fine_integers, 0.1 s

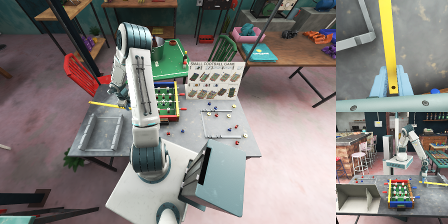R 415 -284 97, 1 -1 -100, 21 -98 1, 15. Base. Head -67 56. Camera -49 84 813, 22 -51 -83, -92 -39 0
41495,-28370,9671,31182,3297,72,1496,0,0,0,-11743,9786

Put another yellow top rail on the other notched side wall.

36459,-29729,12965,31331,-2651,4,696,-1,-4,-2,-11732,9782
